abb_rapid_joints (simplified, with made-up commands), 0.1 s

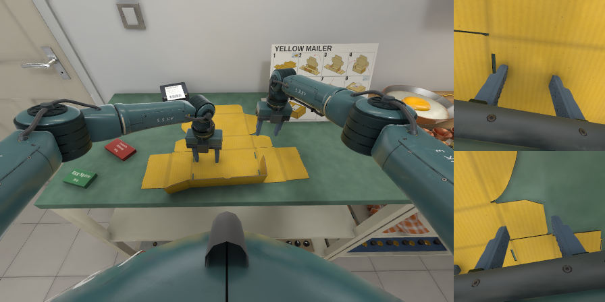R joints 79 8 -93 29 -87 77 -164, 634 -152 47, 0 7 -100, 8 -99 -7, 60. L joints 78 15 -99 67 -96 75 -129, 530 70 15, 0 0 -100, -5 -100 0, 60. Torso joints 456. Base. Head 0 48. Camera 105 0 523, 67 0 -74, 0 -100 0
T_ROB_R: MoveAbsJ [79.2,8.2,-92.7,28.8,-87.4,77.2,-164.3], v10, fine, tool0;
T_ROB_R: g_MoveTo 59.9;
T_ROB_L: MoveAbsJ [77.8,15.2,-98.8,67.2,-96.2,74.8,-129.4], v10, fine, tool0;
T_ROB_L: g_MoveTo 59.6;
Set_torso [456.1];
Set_base [0.0,0.0,0.0];
Set_head [0.0,48.0];

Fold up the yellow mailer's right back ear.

T_ROB_R: MoveAbsJ [78.9,6.6,-92.6,25.5,-87.1,77.3,-166.1], v150, fine, tool0;
T_ROB_L: MoveAbsJ [76.5,14.6,-99.2,65.6,-96.5,73.6,-130.8], v80, fine, tool0;
Set_torso [455.2];
Set_base [0.1,0.1,0.0];
Set_head [-0.1,47.8];
